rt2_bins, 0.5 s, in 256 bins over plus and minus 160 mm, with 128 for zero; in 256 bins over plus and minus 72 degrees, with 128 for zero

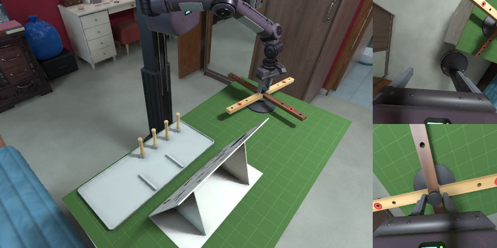R 555 12 96, 0 0 -100, -54 -84 0, 42. L 338 406 360, 0 0 -100, 0 -100 0, 110. Base. Camera 711 -1063 761, -37 65 -67, 87 49 0

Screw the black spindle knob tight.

0 129 128 128 128 127 128 255 128 128 128 128 128 128 0 128 128 128
